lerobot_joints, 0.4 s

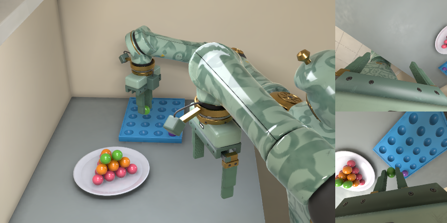R joints -55 79 94 102 149 -145 113, 372 -580 116, 0 -1 -100, -82 -58 1, 24. L joints 149 1 -86 83 -91 121 -135, 407 -66 282, 0 0 -100, 0 -100 0, 110. Torso joints 151. Base. Camera 704 502 813, -30 -79 -53, -93 36 -1
{"right_j1.pos": -54.6, "right_j2.pos": 79.1, "right_j3.pos": 94.4, "right_j4.pos": 101.6, "right_j5.pos": 148.7, "right_j6.pos": -145.2, "right_j7.pos": 113.4, "right_grip.pos": 22, "left_j1.pos": 149.3, "left_j2.pos": 0.5, "left_j3.pos": -86.0, "left_j4.pos": 83.0, "left_j5.pos": -91.3, "left_j6.pos": 121.2, "left_j7.pos": -134.7, "left_grip.pos": 100, "t1.pos": 151.0, "forward.pos": 0.0, "left.pos": 0.0, "turn_left.pos": 0.0}

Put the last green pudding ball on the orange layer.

{"right_j1.pos": -53.6, "right_j2.pos": 93.3, "right_j3.pos": 91.0, "right_j4.pos": 98.2, "right_j5.pos": 146.6, "right_j6.pos": -139.0, "right_j7.pos": 135.0, "right_grip.pos": 21, "left_j1.pos": 149.1, "left_j2.pos": 0.5, "left_j3.pos": -86.0, "left_j4.pos": 83.1, "left_j5.pos": -91.3, "left_j6.pos": 121.1, "left_j7.pos": -134.6, "left_grip.pos": 100, "t1.pos": 152.0, "forward.pos": 0.0, "left.pos": 0.0, "turn_left.pos": 0.0}
